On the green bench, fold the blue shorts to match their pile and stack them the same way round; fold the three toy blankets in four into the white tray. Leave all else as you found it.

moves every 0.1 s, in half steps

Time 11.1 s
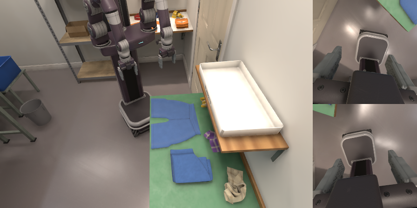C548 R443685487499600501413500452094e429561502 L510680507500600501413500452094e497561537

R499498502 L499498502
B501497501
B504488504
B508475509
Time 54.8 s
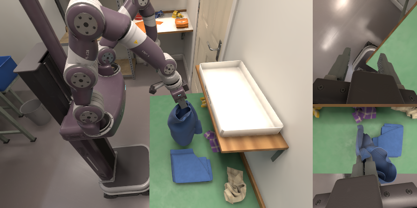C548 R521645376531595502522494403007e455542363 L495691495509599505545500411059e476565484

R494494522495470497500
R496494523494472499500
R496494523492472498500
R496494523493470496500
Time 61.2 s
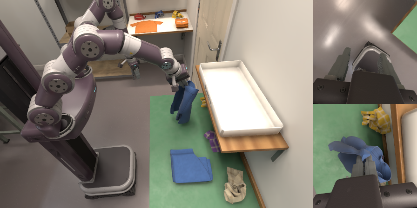C548 R527646411540587530591458501007e445564374 L453691494509599505545500410059e435565483

R529498498 B484500499
R527496497 B485500499
R525496496 B486501500
R525498496 B486501500
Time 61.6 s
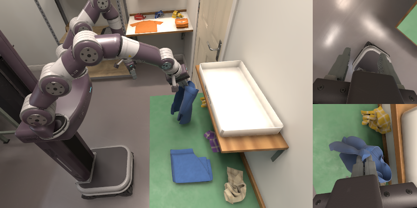C548 R528646411540587530591458501007e443569374 L447690494509599505544500410059e429565483

R523498500 B487500500
R522496499 B488500500
R521496496 B489501500
R518498497 B489501500
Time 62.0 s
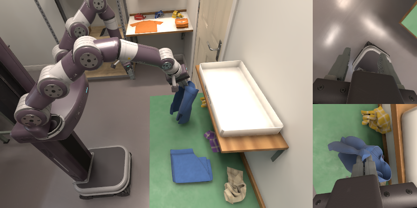C548 R528646410540587530591458501007e441573375 L442691494509599505544500410059e423565483

R516496500 B490500500
R513498498 B492500500
R512498495 B493500500
R511498497 B494501500
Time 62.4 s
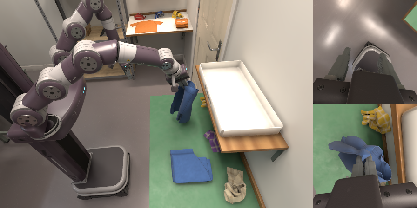C548 R527646410540587530591458501007e440576375 L439691494509599505544500410059e420565483

R509498501 B494500500
R505496499 B496500500
R501496498 B497500500
R502496497
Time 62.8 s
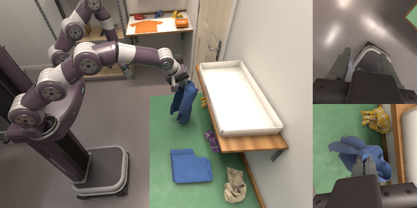C548 R527646411541586530590457501007e439578375 L437691494509599505544500410059e418565483

hold
hold
hold
hold
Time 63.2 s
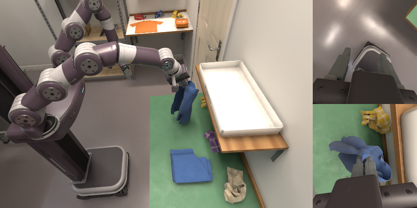C548 R528646411541586530590457501007e439579375 L437691494509599505544500410059e418565483

hold
hold
hold
hold
